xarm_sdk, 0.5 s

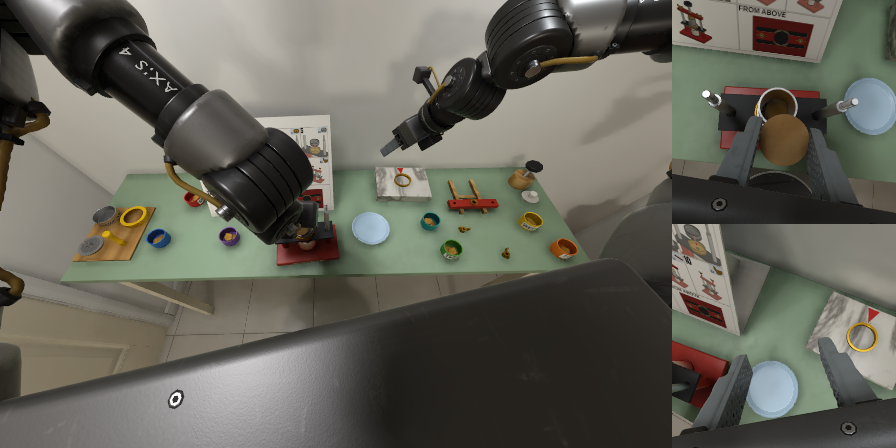R 528 -258 278, 48 23 -85, 42 -91 0, 59. L 408 9 224, 49 -13 -86, -26 -96 0, 38. Base. Camera 115 -17 648, 51 -11 -85, -21 -98 0
right.set_servo_cartesian([527.9, -257.6, 278.0, -179.7, -32.1, 24.7])
right.set_gripper_position(452)
left.set_servo_cartesian([407.5, 8.8, 223.8, 180.0, -30.8, -15.3])
left.set_gripper_position(294)
base.move(0.0, 0.0, 0.0)

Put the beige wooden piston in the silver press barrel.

right.set_servo_cartesian([529.6, -256.3, 277.4, -179.8, -32.0, 24.7])
left.set_servo_cartesian([443.8, 5.8, 212.3, 179.9, -30.9, -15.3])
left.set_gripper_position(220)
base.move(-0.1, 0.0, 0.0)
